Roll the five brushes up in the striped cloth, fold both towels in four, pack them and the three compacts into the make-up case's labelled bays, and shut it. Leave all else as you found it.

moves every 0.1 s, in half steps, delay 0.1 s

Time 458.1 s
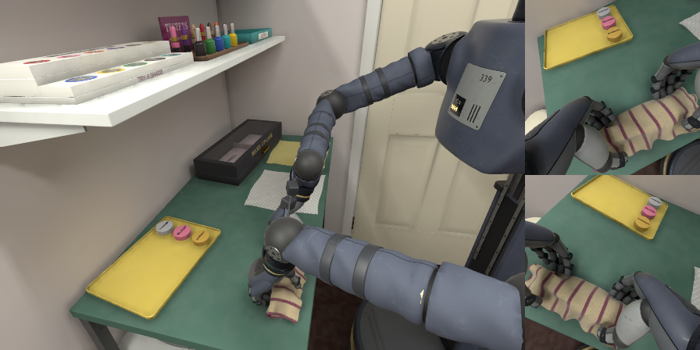C530 R511631384528588461412540527054t515512624i521581625m504582625r488582621l473584610e550565471 L503631356544588517588461473055t515488625i521418626m504417625r487418622l472416610e565565290

R500498500499500493500 L500496500497500494500
L500498500m501502500
R500498500 L500500500
Lm500500499
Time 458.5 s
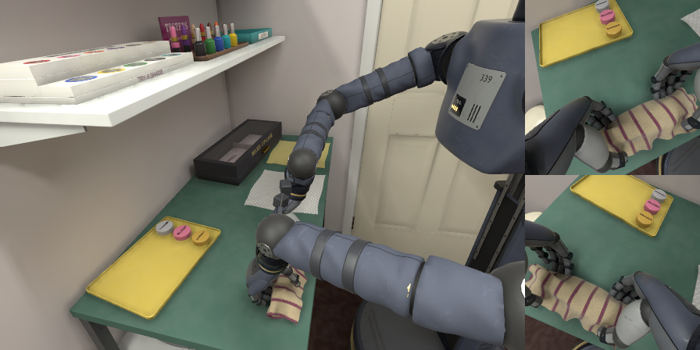C530 R511631384532586460414544526054t515512624i521581625m504582625r488582621l473584610e550565470 L502631356548586516586457474054t515488625i521418626m504419626r487418622l472416610e563565293

R500500500 Lm500499500
hold
hold
hold
hold
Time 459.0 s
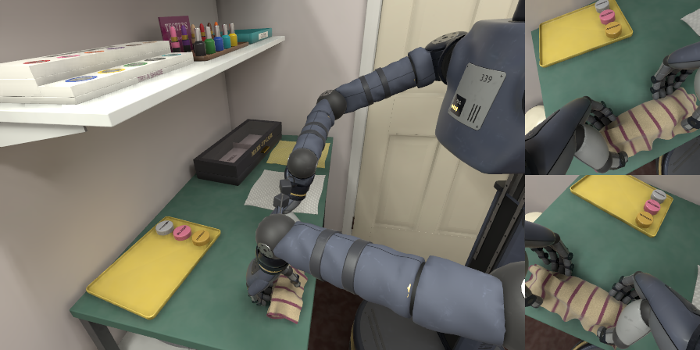C530 R511631384532586460414544526054t515512624i521581625m504582625r488582621l473584610e550565470 L502631356548586516586457474054t515488625i521418626m504418625r487418622l472416610e563565293

hold
R503504500503500511500 L504504499503500511500
R507506499506500523500e499496501 L507506499507500524500
R510506499509500528500 L508506497510500530500
R508506497509500528500 L508508497510500530500
